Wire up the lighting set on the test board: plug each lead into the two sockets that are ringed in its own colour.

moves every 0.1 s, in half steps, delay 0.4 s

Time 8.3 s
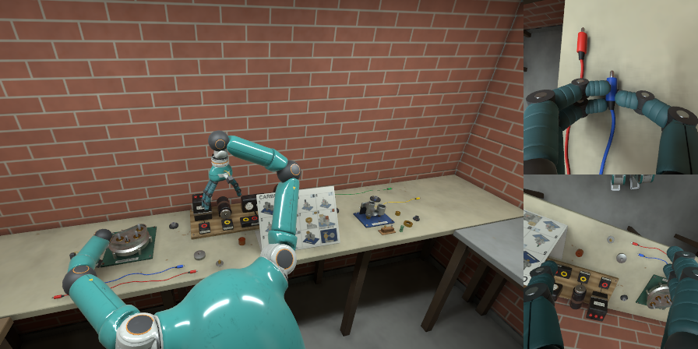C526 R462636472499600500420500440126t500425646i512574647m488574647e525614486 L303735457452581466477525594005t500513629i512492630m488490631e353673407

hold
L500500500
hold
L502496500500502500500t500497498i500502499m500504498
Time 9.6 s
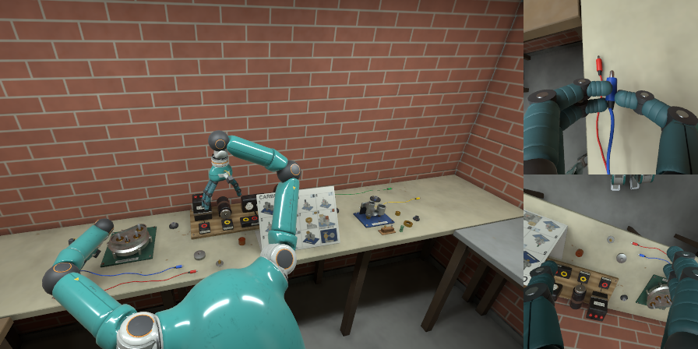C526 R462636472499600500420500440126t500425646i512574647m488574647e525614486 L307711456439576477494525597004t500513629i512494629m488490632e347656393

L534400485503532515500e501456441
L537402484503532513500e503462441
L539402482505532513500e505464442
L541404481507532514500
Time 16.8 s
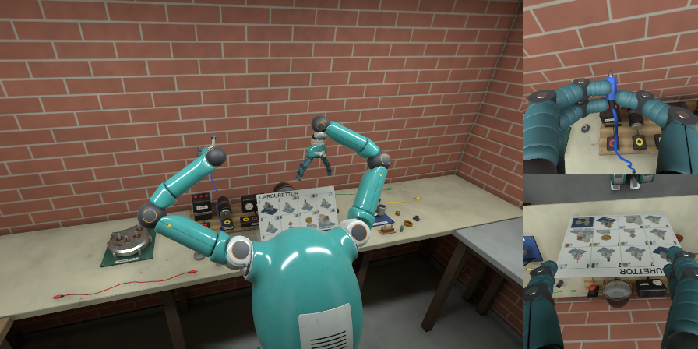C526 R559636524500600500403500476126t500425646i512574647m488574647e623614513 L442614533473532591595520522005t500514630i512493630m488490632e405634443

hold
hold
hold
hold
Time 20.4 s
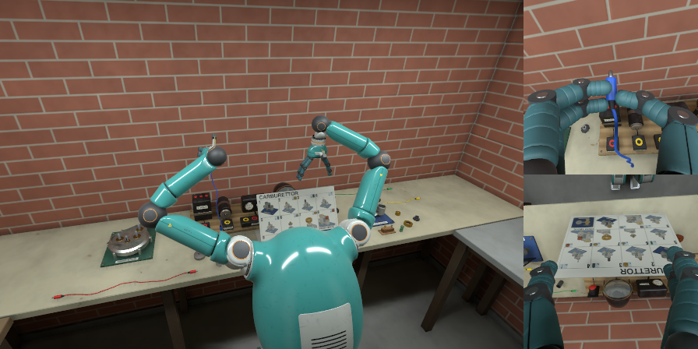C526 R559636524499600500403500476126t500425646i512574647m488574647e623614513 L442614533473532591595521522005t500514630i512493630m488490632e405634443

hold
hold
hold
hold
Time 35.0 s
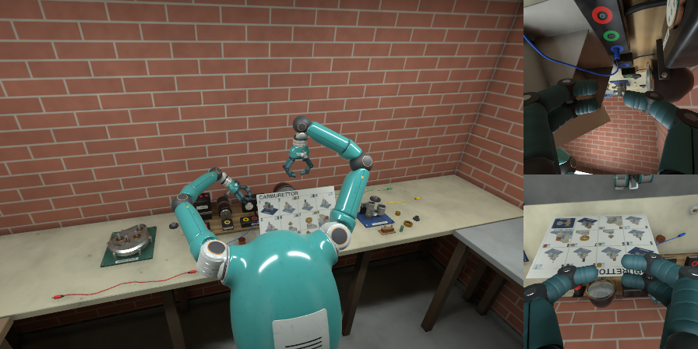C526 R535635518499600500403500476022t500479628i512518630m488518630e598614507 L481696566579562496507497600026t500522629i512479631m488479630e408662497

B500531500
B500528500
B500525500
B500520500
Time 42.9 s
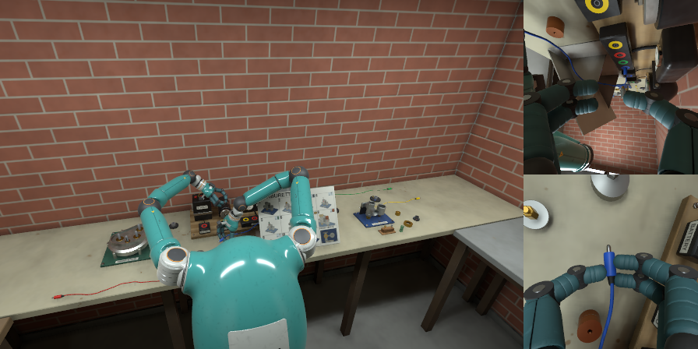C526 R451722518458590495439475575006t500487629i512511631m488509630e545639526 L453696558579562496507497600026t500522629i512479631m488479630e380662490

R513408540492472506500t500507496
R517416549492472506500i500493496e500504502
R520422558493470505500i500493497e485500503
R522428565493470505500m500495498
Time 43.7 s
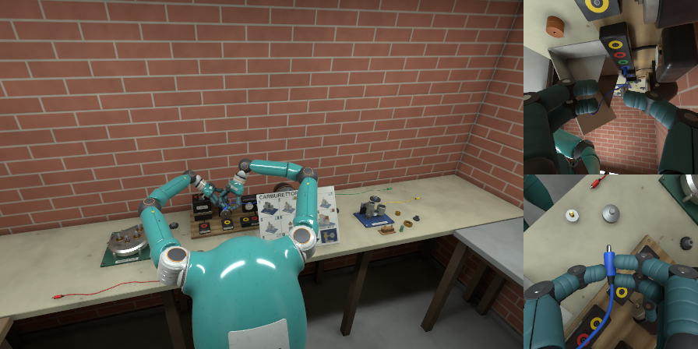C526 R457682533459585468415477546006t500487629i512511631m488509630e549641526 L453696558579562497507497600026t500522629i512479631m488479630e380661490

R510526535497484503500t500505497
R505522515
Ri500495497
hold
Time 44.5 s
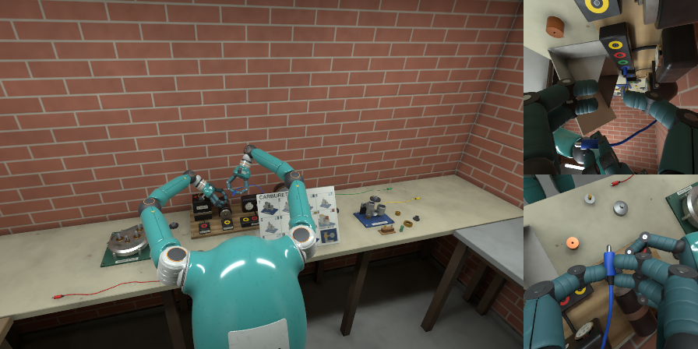C526 R465679552465581453407474525006t500487630i512511631m488509631e537648529 L453696558579562496507497600026t500522629i512479631m488479630e380661490

L497450495
L491428486
L485416476
L479410468
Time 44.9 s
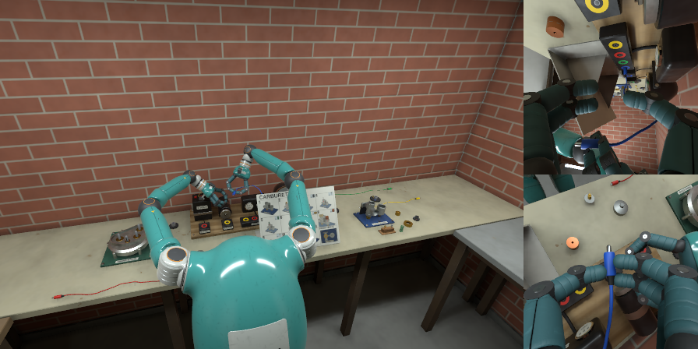C526 R465679552465581453407474525006t500487630i512511631m488509631e537648529 L453696558579562496507497600026t500522629i512479631m488479630e380660490

L474414461
L468420454
L465426447
L462432442
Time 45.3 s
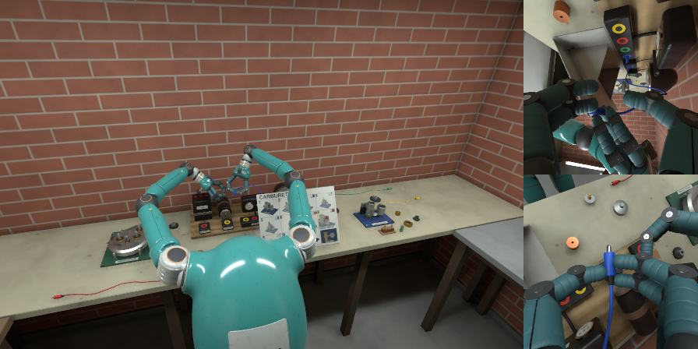C526 R465679552465581453407474525006t500487630i512511631m488509631e537648529 L450679555579562497507497600026t500522629i512479631m488479630e377652486

L457440437
L454450432
L453460430e461480438
Re498494500 L462474442
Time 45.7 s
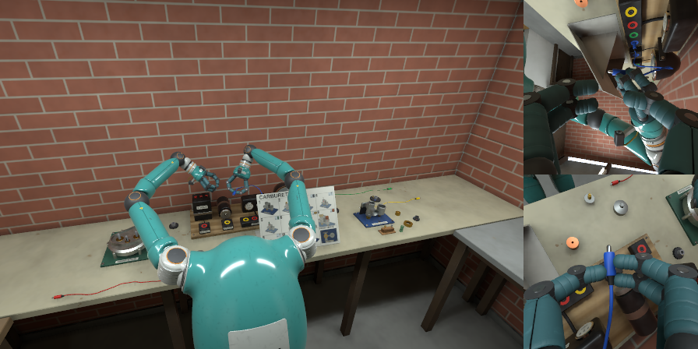C526 R465679552465581453407474525006t500487630i512511631m488509631e537648529 L443662545579562497506497600026t500522629i512479631m488479630e370645477

L473488459
R502498500500500500500 L486496478
L495502495
hold
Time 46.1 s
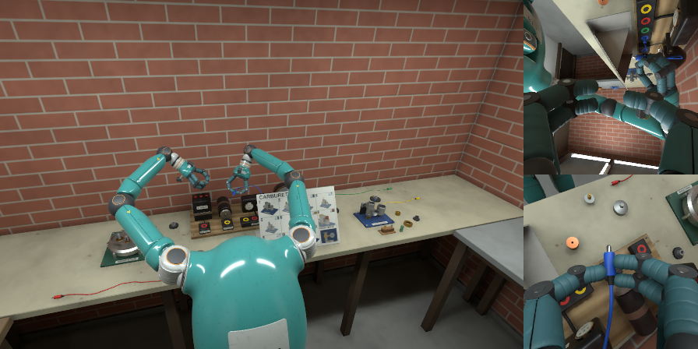C526 R465679552465581453407474525006t500487630i512511631m488509631e537648529 L434653532579561497506497600026t500522629i512479631m488479630e363642467

hold
hold
B500497501
B499492503
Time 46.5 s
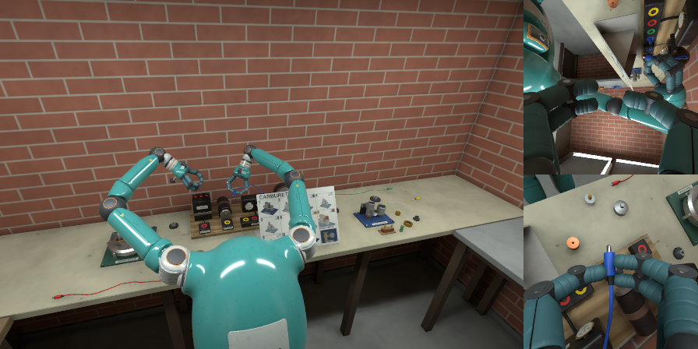C526 R465679552465581453407475525006t500487630i512511631m488509631e537647529 L430651526579561497506497600026t500522629i512479631m488479630e360641462

B498487505
B497481507
B496477509
B496473511
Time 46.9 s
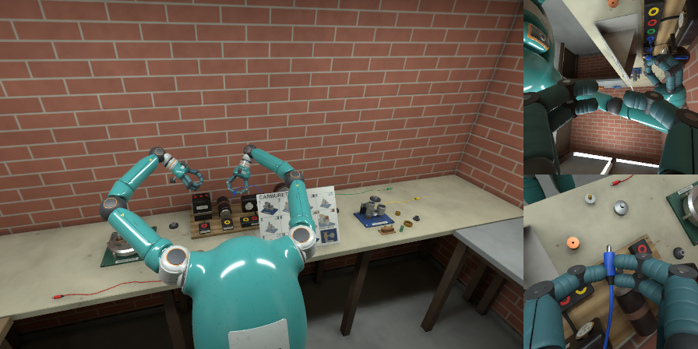C526 R465679552466581453406475525006t500487630i512511631m488509631e538647529 L431651526579561497506497600026t500522629i512479631m488479630e361641462

B496469513
B495466514
B495465514
B495464515
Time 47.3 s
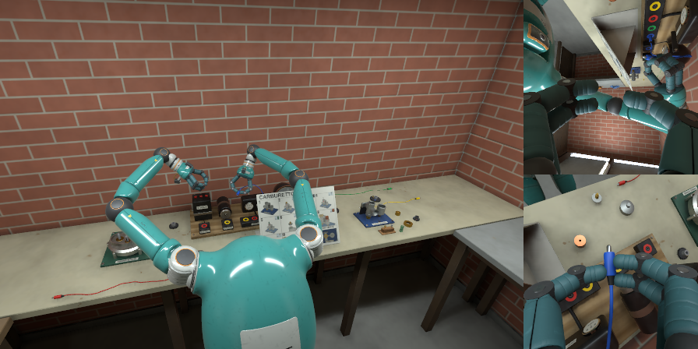C526 R472679553467581452406475522006t500487630i512511631m488509631e544647531 L438651526579561499504497600026t500522629i512479631m488479630e370641459

R498500500 B495463515
B494463515
B495465514
B495468513
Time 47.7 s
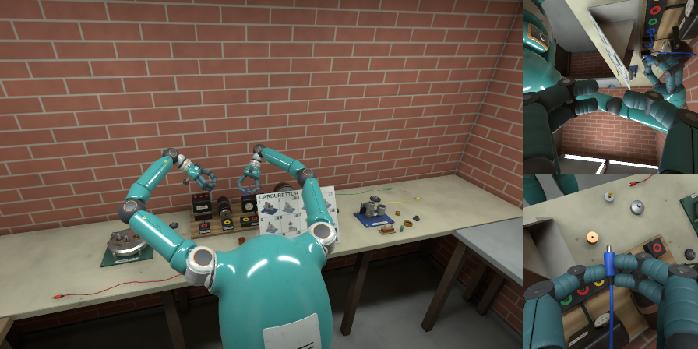C526 R481679554469581451405474518006t500487630i512511631m488509631e555647536 L449651525579561502499497600026t500522629i512479631m488479630e383641456

B496470512
B496474511
B497478509
B497483507
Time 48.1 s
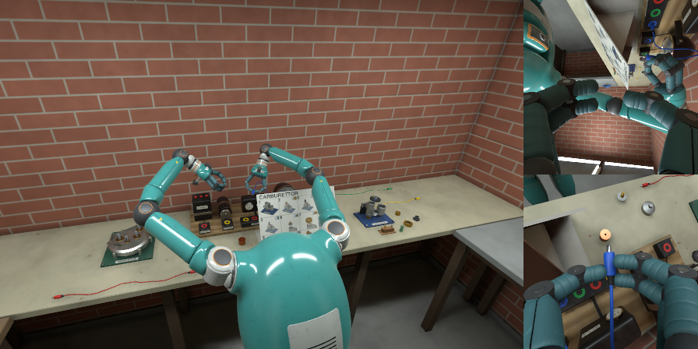C526 R491679555471581449404474514006t500487630i512511631m488509631e565647540 L460651526579561506495497600026t500522629i512479631m488479630e397641453

B498488505
B499494502
B500497501
B500496502
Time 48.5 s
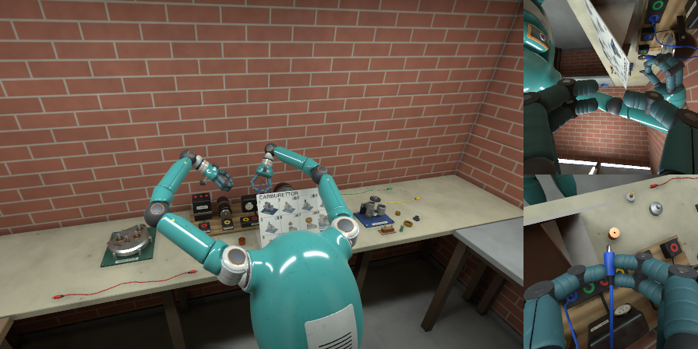C526 R497679556472581449404474512006t500487630i512511631m488509631e570647543 L466651526579561508492497600026t500522629i512479631m488479630e405641452

B499491504
B498485506
B498479507
B498475509
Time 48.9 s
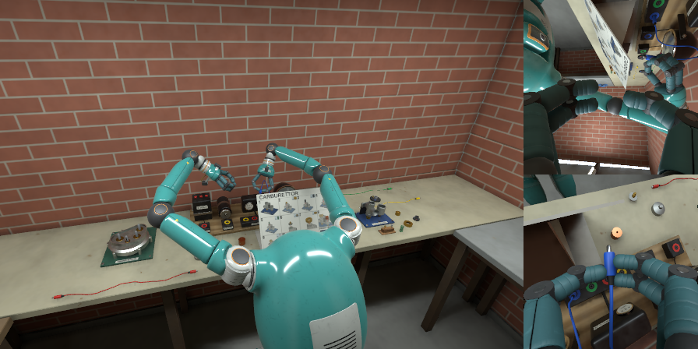C526 R498679557473581448404475511006t500487630i512511631m488509631e573647544 L468651526579561508492497600026t500522629i512479631m488479630e408641452

B497472511
B497469513
B497466513
B497464514
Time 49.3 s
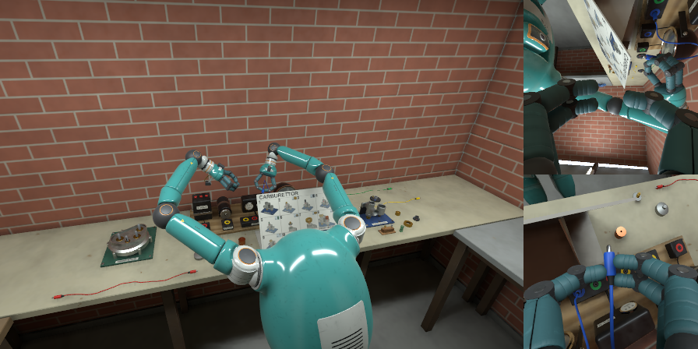C526 R503679558474581448404475509006t500487630i512511631m488509631e578647548 L474651527578561510489497599026t500522629i512479631m488479630e416641452

B497463514
B497463514
B496464514
B496466514
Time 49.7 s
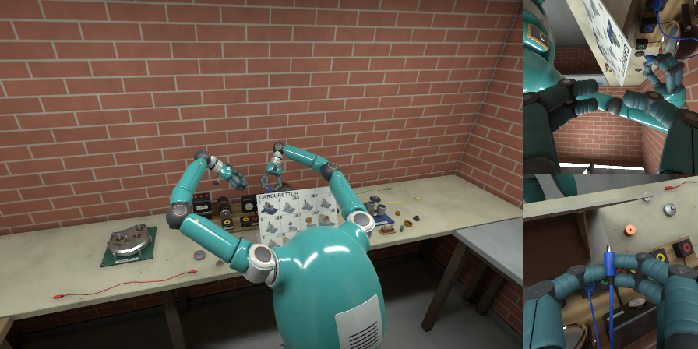C526 R512679561476581447403475505006t500487630i512511631m488509631e587647554 L484651529578561513485497599026t500522629i512479631m488479630e429641451

B497468513
B498471511
B498475510
B498479508
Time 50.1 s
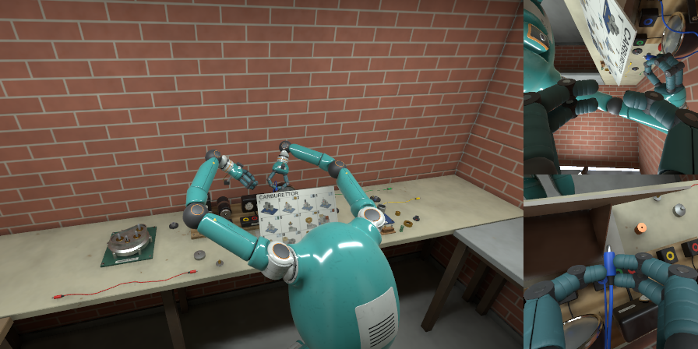C526 R521679565478581446403474501006t500487630i512511631m488509631e597647560 L495651531577561516481497598026t500522629i512479631m488479630e443641451

B498483506
B499489504
B499494503
hold
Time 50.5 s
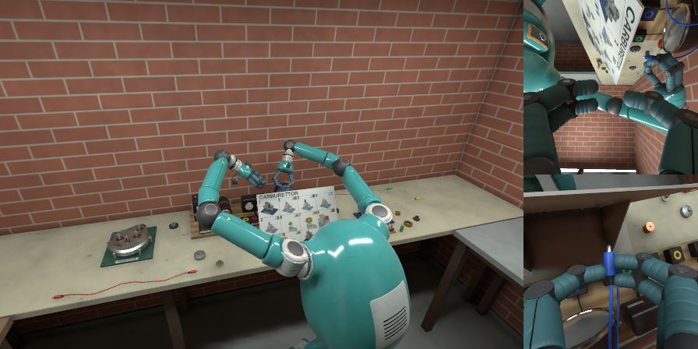C526 R528679568480581445403474498006t500487630i512511631m488509631e603647566 L502651534577561519478497598026t500522629i512479631m488479630e453641452

hold
hold
hold
hold
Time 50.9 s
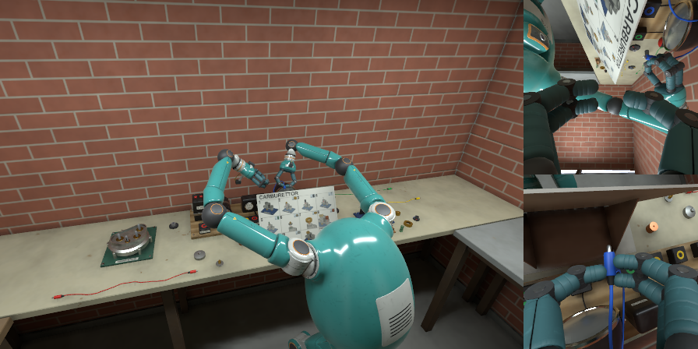C526 R530679569480581445403474497006t500487630i512511631m488509631e605647567 L504651534576561519477497597026t500522629i512479631m488479630e456641452

R502492500505494505500
R504484501512488511500
R507478506517484516500
R512478509520482521500
R517488514522480521500
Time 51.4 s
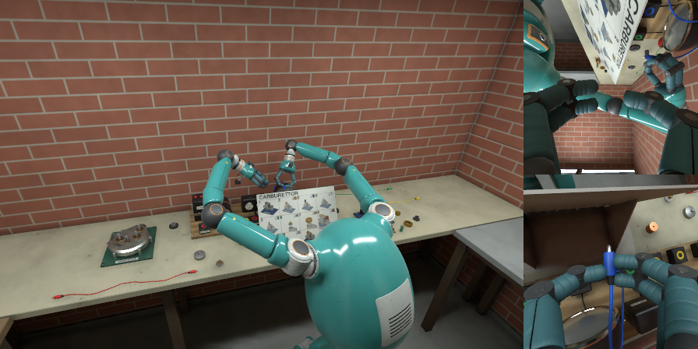C526 R530679569480581445403474496006t500487630i512511631m488509631e606647567 L504651534577561519477497597026t500522629i512479631m488479630e456641452

R521502517522478521500
R519516517522478521500
R515522514522478521500
R512524509522478521500e545508508
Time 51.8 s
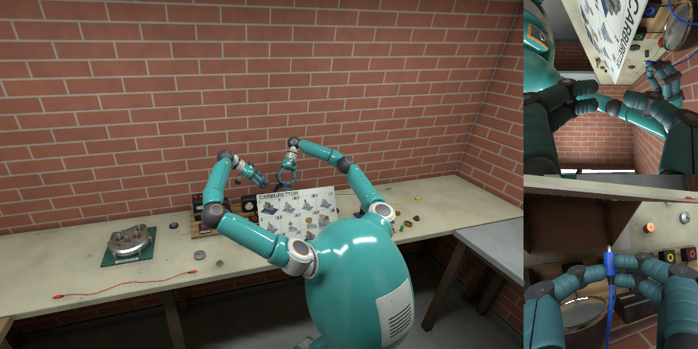C526 R532674570476585454409464480006t500487630i512511631m488509631e612644568 L504651534577561519477497597026t500522629i512479631m488479630e456641452

R511528507522480521500e548506507
R511528507522480521500
R509530506522480521500
R507530504522478521500
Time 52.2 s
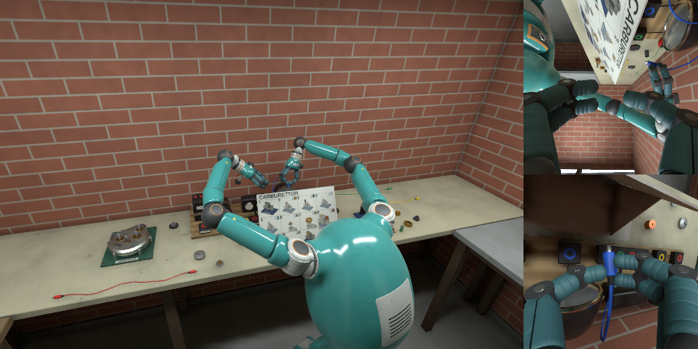C526 R535677573470588463419456461006t500487630i512511631m488509631e619646570 L504651534577561519477497597026t500522629i512479631m488479630e456641452

R507530504522478521500
R505530503522480521500
R505530503522480521500
R505532503522478521500
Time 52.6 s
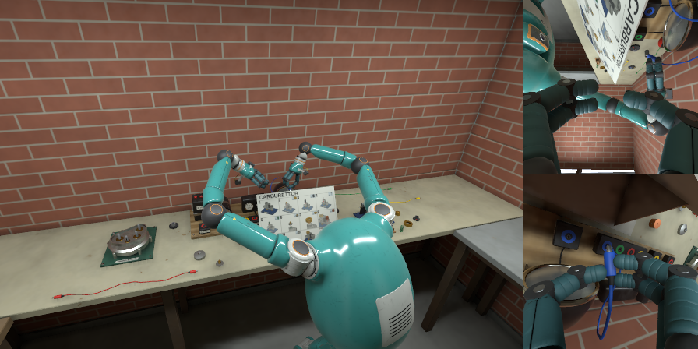C526 R537683575462588472434453442006t500487630i512511631m488509631e629648571 L504651534577561519477497597026t500522629i512479631m488479630e456641452

R505532503522478521500
R504532501522480521500e537518498
R504532501522480521500e538514496
R504530501522480521500
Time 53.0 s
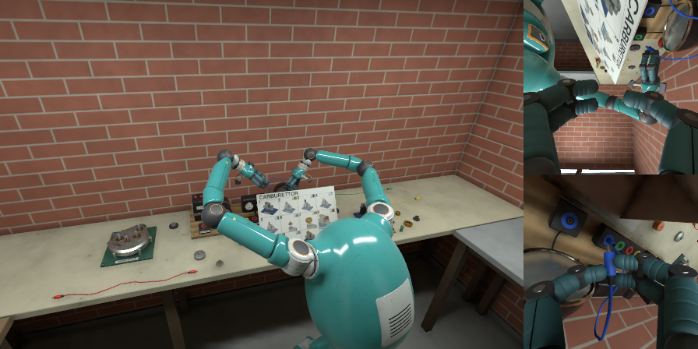C526 R538691576451585481454456423006t500487630i512511631m488509631e639654572 L504651534577561519477497597026t500522629i512479631m488479630e456641452

R504530501522480521500
R503530503522478521500
R503534503522478521500
R502534500522480521500
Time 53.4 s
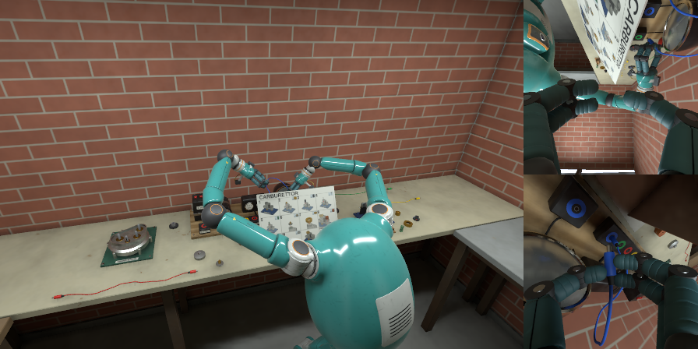C526 R539698576440579486474465410006t500487630i512511631m488509631e647658571 L504651534577561519477497597026t500522629i512479631m488479630e456642452

R502532500522480521500
R502532500522478521500
R502530502522480521500
R502524502516484518500
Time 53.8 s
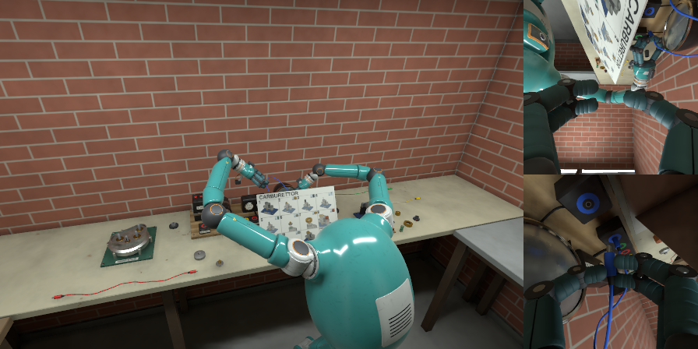C526 R539703577432572488492476403006t500487630i512511631m488509631e652663571 L504651534576561519477497597026t500522629i512479631m488479630e456642452

R502516500511490513500
R500510500507494506500
hold
R500500500500500500500
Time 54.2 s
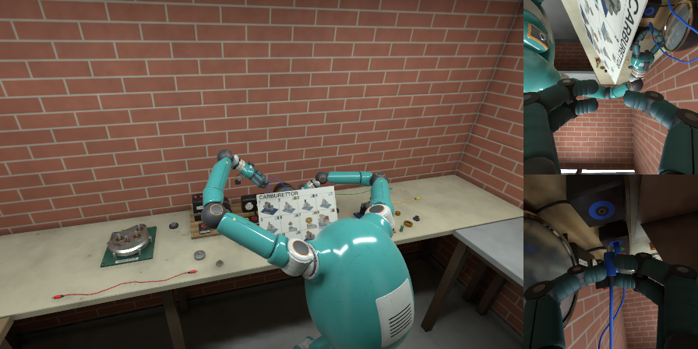C526 R539711577422562488511495401006t500487630i512511631m488509631e658671570 L504651534577561519477497597026t500522629i512479631m488479630e456642452

hold
R502502500
R504514501496500499500
R506528501495500497500e500506500
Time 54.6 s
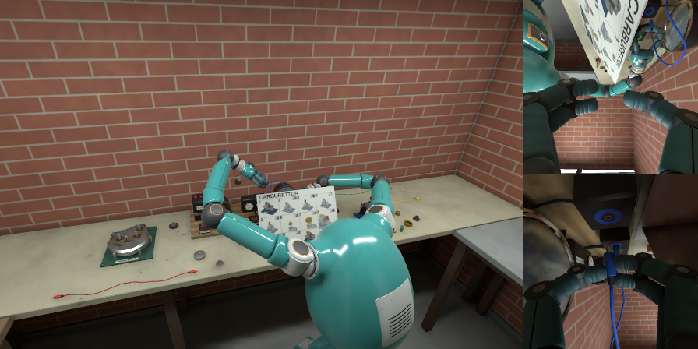C526 R539712577421559487515500401006t500487630i512511631m488509631e658673570 L504651534576561519477497597026t500522629i512479631m488479630e456642452

R504530501e500506500
R500524500498500500500e500508500
R500522498
R500516498
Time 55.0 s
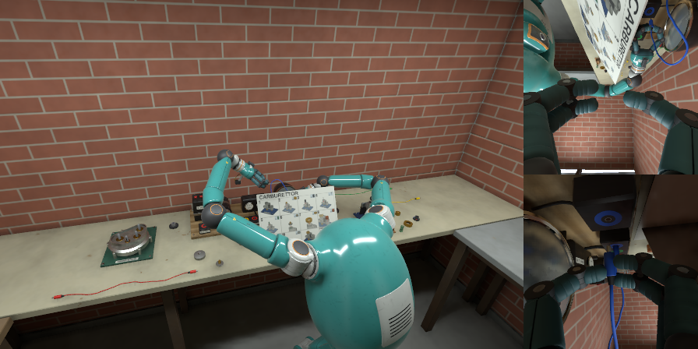C526 R540714577421560487515498401006t500487630i512511631m488509631e658674569 L504651534577561519477497597026t500522629i512479631m488479630e456641452

R500512500
R500508500
R500506500
Rt500505498i500494497m500495497
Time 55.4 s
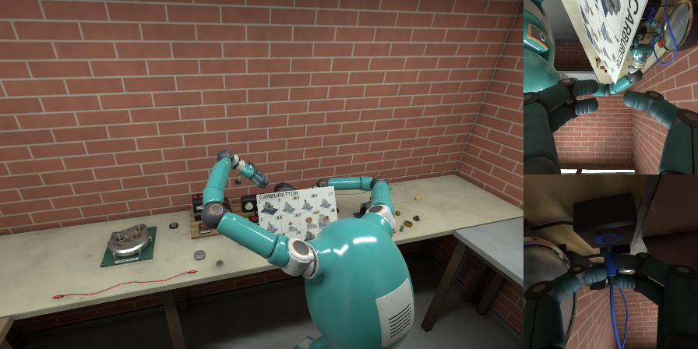C526 R540719577421560486515496401006t500487630i512511631m488509631e658675569 L504651534577561519477497597026t500522629i512479631m488479630e456641452

hold
hold
Rt500509495i500491495m500493496
R498504500t500513492i500488493m500489494
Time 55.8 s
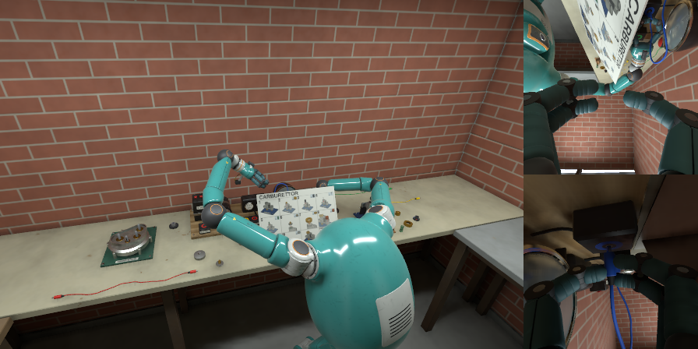C526 R540721577421560486515496401006t500487629i512511631m488509631e658676570 L504651534576561519477497597026t500522629i512479631m488479630e456641452

R498508502
R500514502t500514491i500487493
R502518502
R502518502
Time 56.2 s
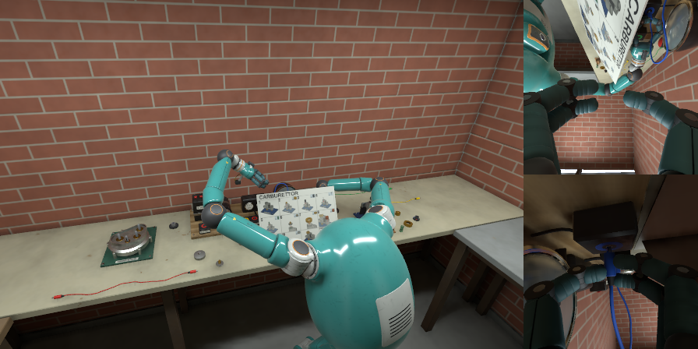C526 R540721577421560486515496401006t500487630i512511631m488509630e658676570 L504651534577561519477497597026t500522629i512479631m488479630e456641452

R500520502
R498522500
R498524500
R496522499
